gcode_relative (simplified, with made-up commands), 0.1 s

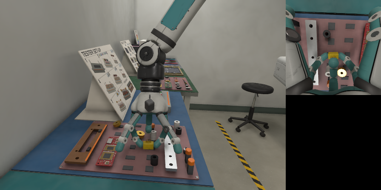R 515 302 21, -11 29 -95, 82 -52 -25, 92, tips 0 -119 127, 110 -36 130, 14 17 146, 13 -17 93, -21 -8 146. Camera 358 720 322, 37 -87 -32, -92 -40 2

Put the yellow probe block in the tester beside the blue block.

G91 G1 X0.0 Y0.0 Z0.0 A0.0 B0.0 C0.0 S89.1
